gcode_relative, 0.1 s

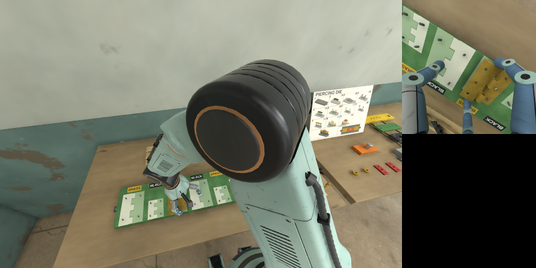R 298 213 912, 0 -23 -97, 1 97 -23, 106, tips 0 -59 148, 56 27 147, -55 27 147. Base. Head -12 46. Camera 51 194 1538, 68 -14 -72, -20 -98 0

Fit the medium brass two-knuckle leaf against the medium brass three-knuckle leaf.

G91 G1 X-0.1 Y0.0 Z-1.4 A0.0 B0.5 C0.5 S91.0
